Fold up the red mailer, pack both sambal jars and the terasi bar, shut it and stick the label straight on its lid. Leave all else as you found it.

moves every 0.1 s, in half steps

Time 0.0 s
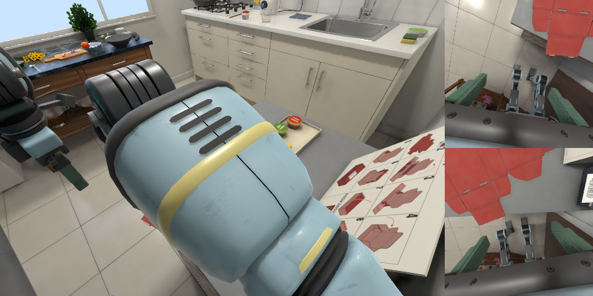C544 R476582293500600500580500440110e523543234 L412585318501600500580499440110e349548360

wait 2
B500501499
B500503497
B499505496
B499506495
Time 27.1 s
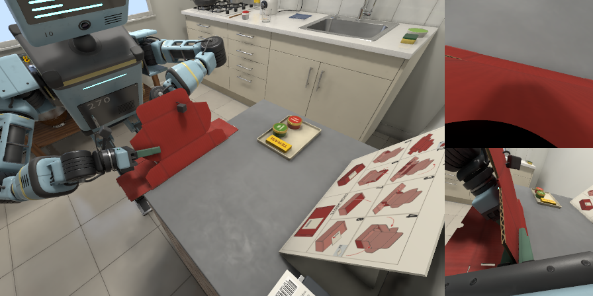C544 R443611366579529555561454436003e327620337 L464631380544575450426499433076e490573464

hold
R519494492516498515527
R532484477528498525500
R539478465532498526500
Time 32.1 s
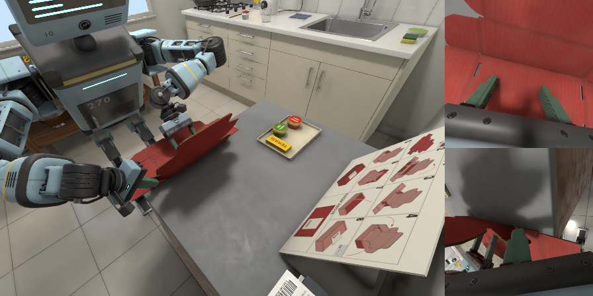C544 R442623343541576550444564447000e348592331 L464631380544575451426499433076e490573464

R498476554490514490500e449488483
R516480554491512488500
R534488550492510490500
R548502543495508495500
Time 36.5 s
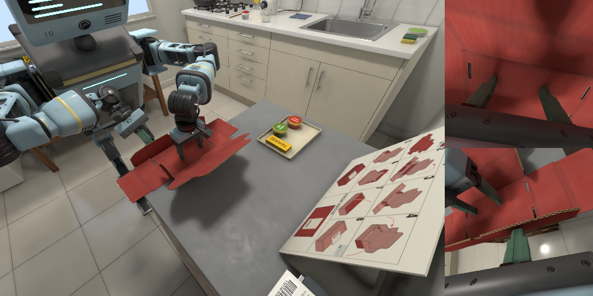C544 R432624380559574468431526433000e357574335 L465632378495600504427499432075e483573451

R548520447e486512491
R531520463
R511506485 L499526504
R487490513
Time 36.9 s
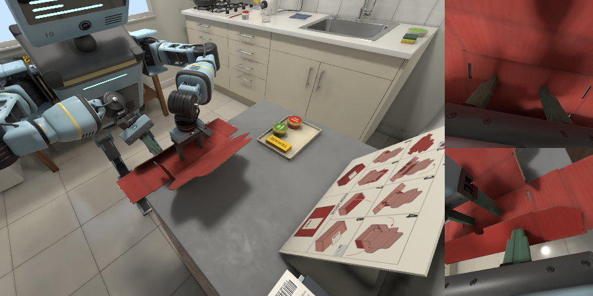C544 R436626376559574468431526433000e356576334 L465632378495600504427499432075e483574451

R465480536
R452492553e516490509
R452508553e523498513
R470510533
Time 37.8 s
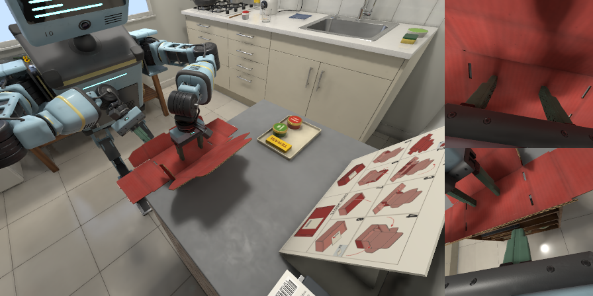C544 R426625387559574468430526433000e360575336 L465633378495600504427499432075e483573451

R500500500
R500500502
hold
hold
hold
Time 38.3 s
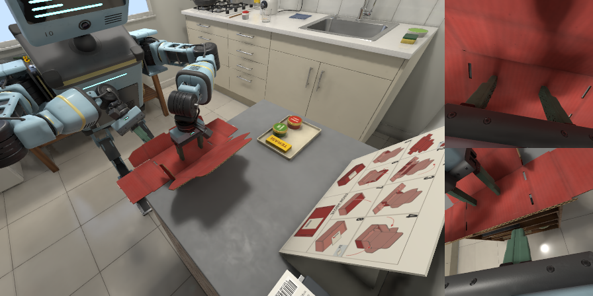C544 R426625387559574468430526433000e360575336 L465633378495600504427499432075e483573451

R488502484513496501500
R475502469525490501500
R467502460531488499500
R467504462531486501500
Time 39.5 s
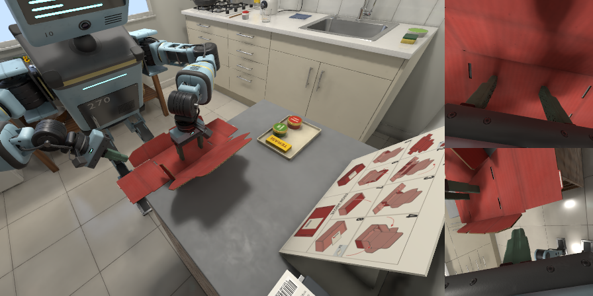C544 R410626369559576528446563445000e306581327 L465633378495600504426499432075e483573451

R548504487507496503500
R547496471503496503500
R546488469505494505500e544492496
R548488477508490508500
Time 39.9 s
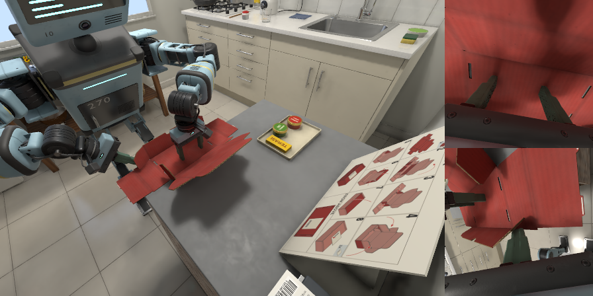C544 R420625365556576534446564446000e315581326 L465633378495600505426499432075e483573451

R552486493510488510500
R553488509511488512500
R550492524508490508500
R547500535508494507500
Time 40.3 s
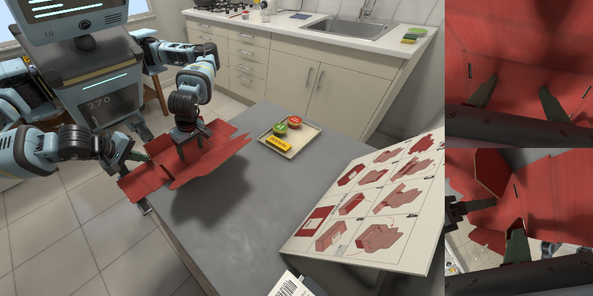C544 R431622366547577544446564445000e330581326 L465633378495600505426499432075e483573451

R536508543e549498508
R527514547e536496506
R514520552
R503524549
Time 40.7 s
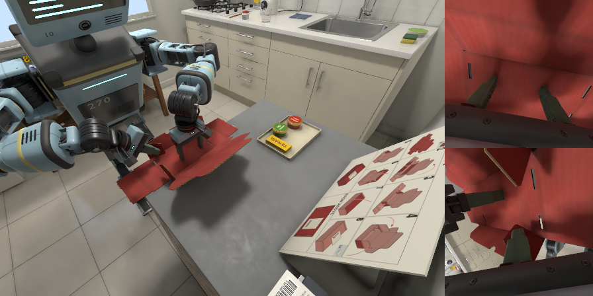C544 R436624377545577546445564446000e339581328 L465633378495600505426499432075e483574451

R499516531500498500500
R498504502
R495486460500500498500
R486472425498502498500
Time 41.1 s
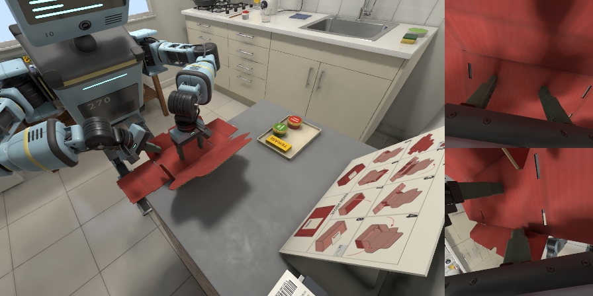C544 R436625377545577546446564445000e338582328 L465633378495600504426499432075e483573451

R465472414498504498500e438488489
R452480421497506497500e430488491
R465492452
hold
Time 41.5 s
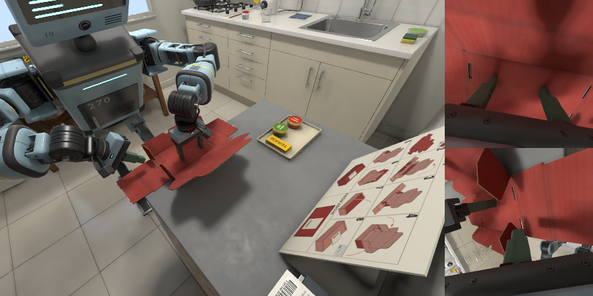C544 R427620362548576543446565446000e325580326 L465633378495600505426499432075e483574451

R502502500
hold
hold
hold
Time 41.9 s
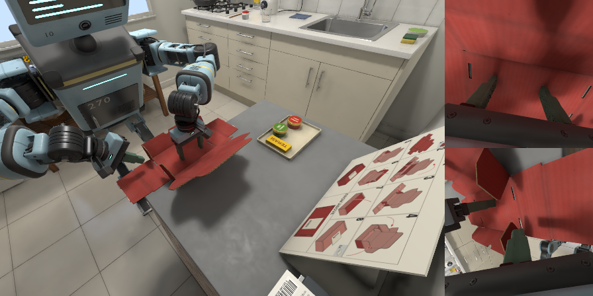C544 R427620362548576543446564446000e325580326 L465633378495600505426499432075e483573451

R506460501497500503540 L502482508
R511424504491500506540 L507438513501502504500
R519434510482502510540 L511408524493500506500
R526468517475504516540 L515412540487498507500e528462561
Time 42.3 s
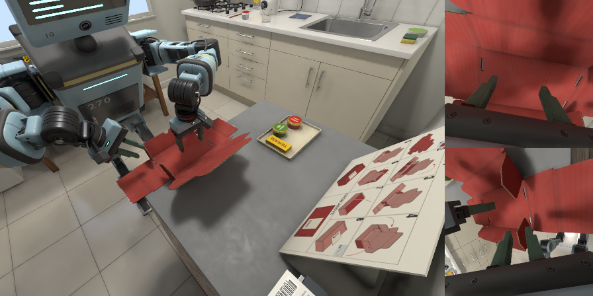C544 R430609363545581537443558442030e330573326 L466621380493600504426497433075e485569455

R533490517471504519540 L521444557478496511500e542482597
R534498517470504521530 L523476569470496515500e548506625
R539506520470504521500e585452534 L525492576467494518500
R546506521470502521500e591454543 L523492577467494518500
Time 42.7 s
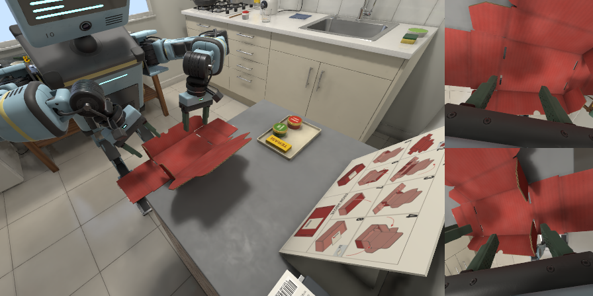C544 R437608367532593516434534433075e347562332 L471613394483597483430476433075e494569480

R552510523470502521500e596462553 L519496578467494518500
R559518524472502521500e604472565 L517504578467494516500
R563538527474500520500 L513514585467494516500
R561554527477500517500 L507520589467492516500
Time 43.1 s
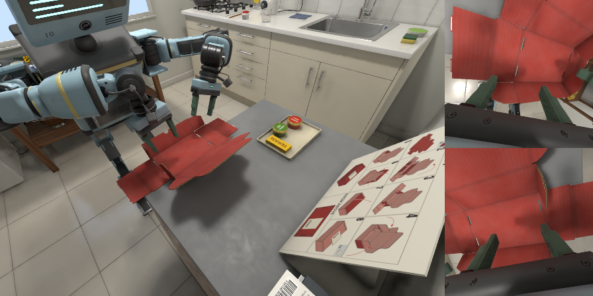C544 R450613372517598495430509429075e369556345 L475614412473587458437451439075e494576512

R542576524486500511500 L501528590468490513500
R524586517493500504500 L498532582472492510500
R510572508498500500500e519530510 L497520550483496506500
R505550503 L498508517
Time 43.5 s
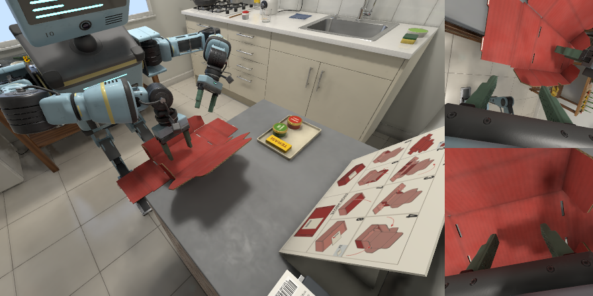C544 R456629376511599488430499429075e380563353 L475619429470574440445435448075e484580538

R502534500 L500502500
R500528500
R500524500
hold
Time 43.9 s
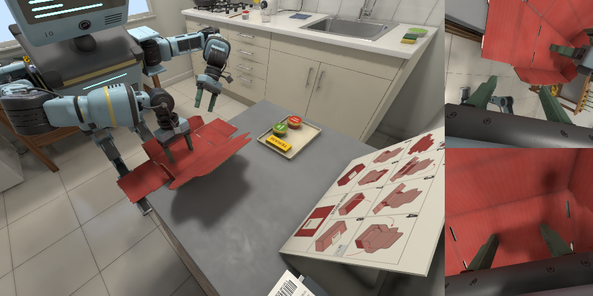C544 R457632376512599488430500429075e380565353 L474619429470574440445435448075e484580539

hold
hold
hold
L503504497
hold
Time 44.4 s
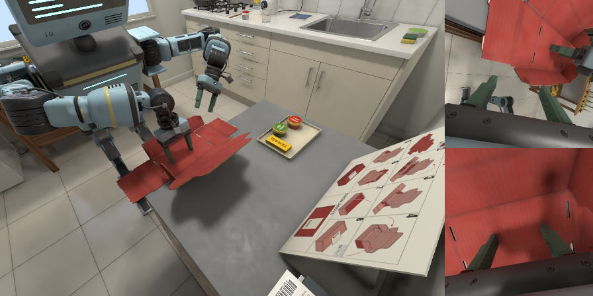C544 R457632376512599488430500429075e380565353 L475619429470574440445435448075e484580538

hold
hold
L487528499500500500460
L472552496500498502460
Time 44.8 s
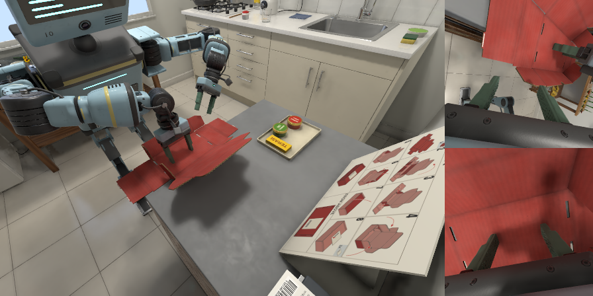C544 R457632376512599488430500429075e380565353 L473623428470574440445435447061e484580538

L471546478500498502460
L481526459500500500460
L497512451500502500461
L517508445502502502500
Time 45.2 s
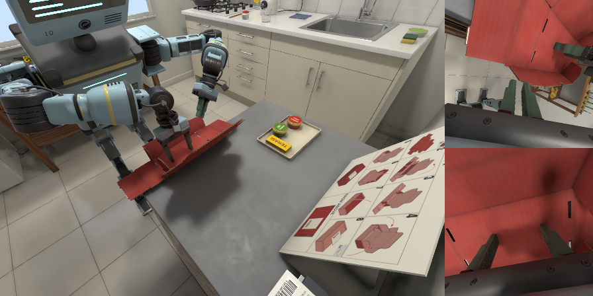C544 R456630376512598486430499429075e380564353 L470624423470573438445434449006e486582534

L527508445507504505500
L523514448514508509500
L514490450510512510500e526494433
L503480456508512508500e521490436
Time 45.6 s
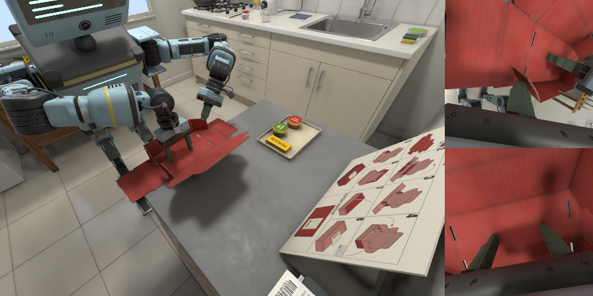C544 R456632376512599488430500429074e380565353 L473624412461575446445435448000e492583520

L492482455508510508500
L482488455508510508500
L474496459506508507500
L468504464505504503500
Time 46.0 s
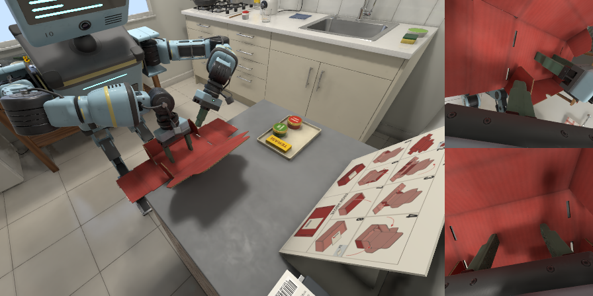C544 R456632376511599488430500429074e380565353 L469622403454576453445435448000e495583507

L461512472
L456520479
L459526491
L461526500
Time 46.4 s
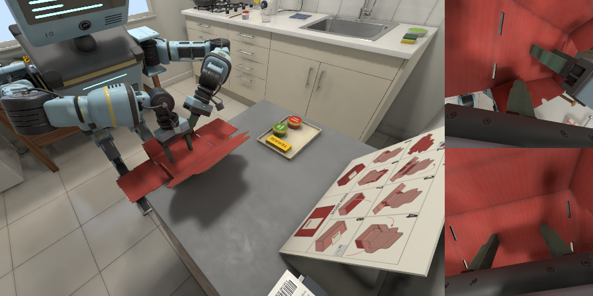C544 R456632376511599488430500429074e380565353 L459626400454576454445435447000e496584502

L476518503
L500504502
L538484506
L573468515498498500500e498484527
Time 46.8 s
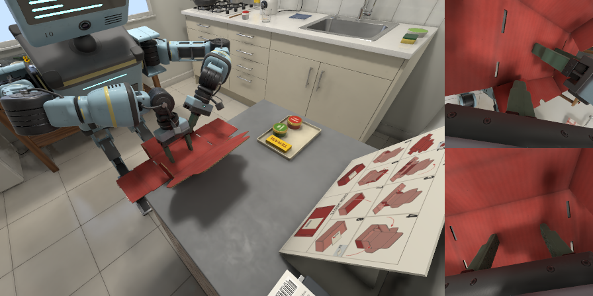C544 R456632376511599488430500429074e380565353 L462624402454576454445435447000e495584503

L583468535496496499500e494480548
L577478551495496497500
L547490537497496497500
hold
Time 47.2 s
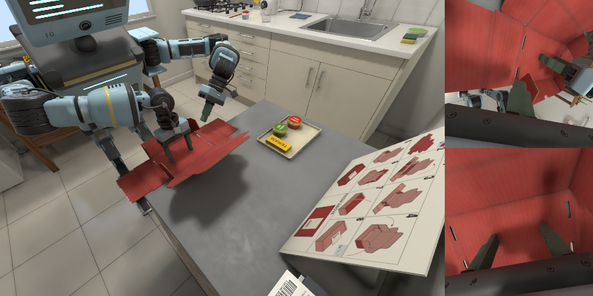C544 R456632376512599488430500429074e380565353 L475620410458575450446435448000e494582514

hold
hold
hold
hold
hold
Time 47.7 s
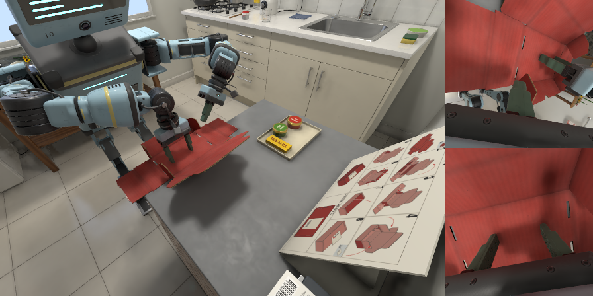C544 R456632376511599488430500429074e380565353 L475620409458576450445435447000e494582514

L547504490500498498500
L592506482498496498500
L605512473498498498500
L599518466498498498500
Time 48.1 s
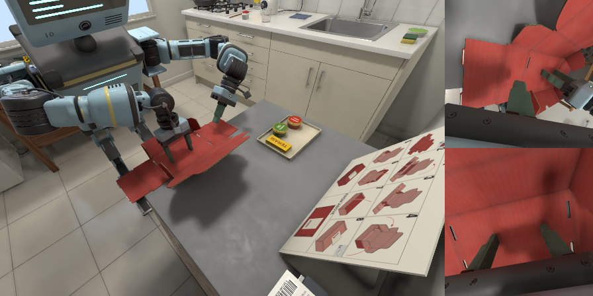C544 R456632376511599488430500429074e380565353 L490621406459576449445435447000e495583509

L587526450500500500500e508508426
L573534439502502502500e508508404
L554532437505504503500
L538530449505504503500
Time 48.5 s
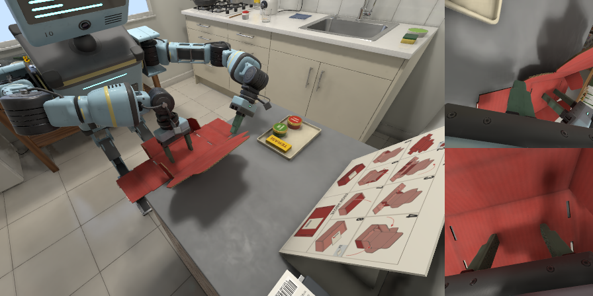C544 R456632376511599488430500429074e380565353 L506627394457576451445435447000e496585491

L520522461505506505500
L504516471506508507500
L487510476508510508500
L478506482512512510500
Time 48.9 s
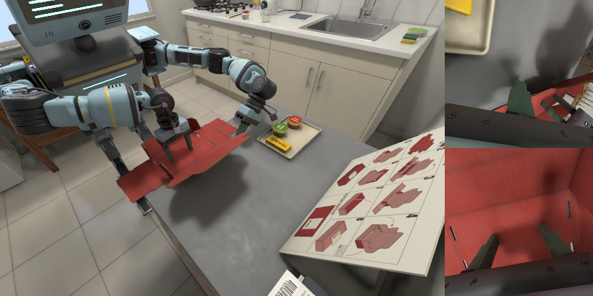C544 R456632376511599488430500429074e380565353 L507630388451576457446435447000e494587477

L476500491510512508500
L474492504505508505500
L471480517502500500500
L464472524497494497500
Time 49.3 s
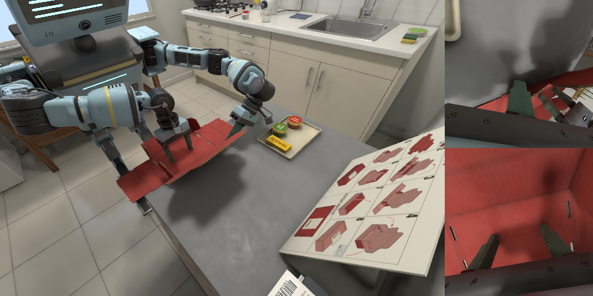C544 R456632376511599488430500429074e380565353 L500628389446576463445435447000e494586477

L457468518492490492500e513482579
L452470504490486490500e509478570
L449476483490486490500
L451486466490488492500
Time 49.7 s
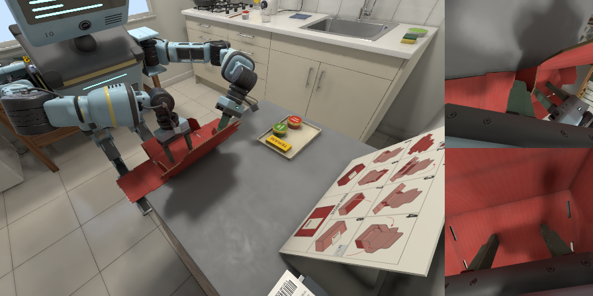C544 R456632376512599488430500429074e380565353 L490621390456576453445436447000e496583491

L455502453493494495500
L464518447498498498500
L478534446
L493540450
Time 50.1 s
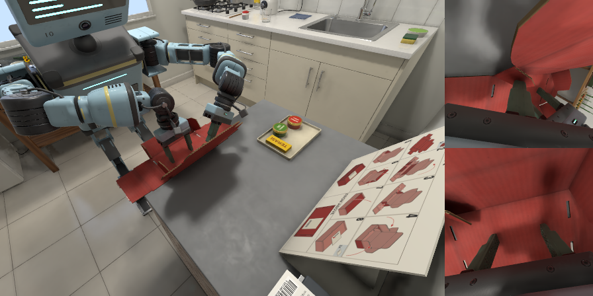C544 R456632376512599488430500429074e380565353 L481624379459576450445435447000e495584484

L499528467
L502510491
L513482530
L526460562500502502500e509474559
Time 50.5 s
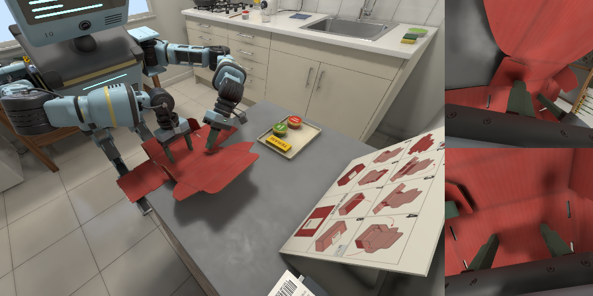C544 R456632376511599488430500429074e380565353 L482625378459576450445435447000e495585483

L547460576503504503500e507478560
L558474569505506505500e503492542
L542490540e501498522
L515498513
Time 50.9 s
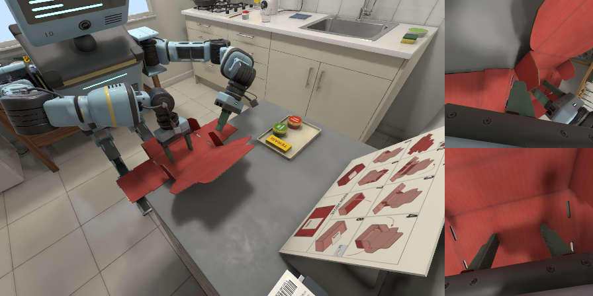C544 R456632376511599488430500429074e380565353 L491619392456576452445435447000e496582493

hold
hold
hold
L503502497
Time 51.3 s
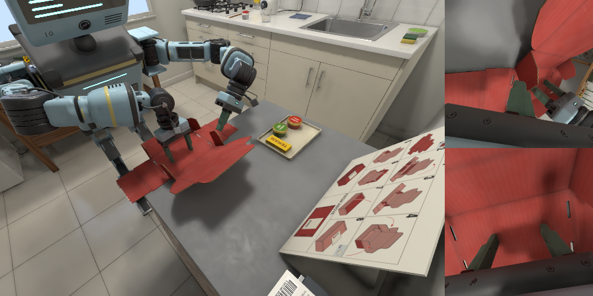C544 R456632376511599488430500429074e380565353 L491619392456576453445435447000e496582493

L506496501500500500540
L520464516500504500540
L534434532500508498540
L524442527501518494540
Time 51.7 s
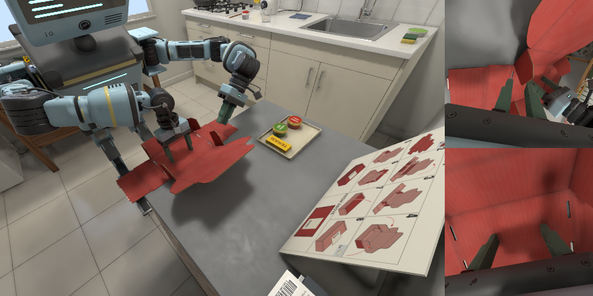C544 R456632376511599488430500429074e380565353 L495611396455576454443436449029e496579494

L507468513502530489540
L494488499501536487540
L489500496501536487540e497488468
L487504495501536487536e497488466
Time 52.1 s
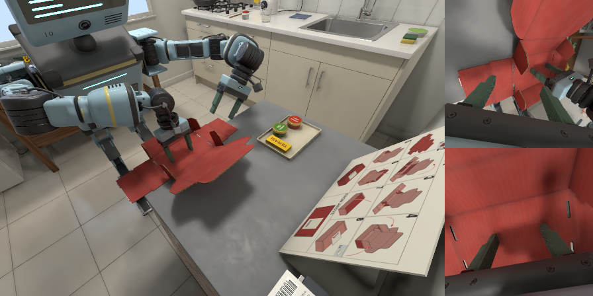C544 R456632376511599488430500429074e380565353 L494606398452581465427442464087e496576488

L489504494499536486500e497488468
L489504494499536486500
L487502495501536487500
L487502495501536487500
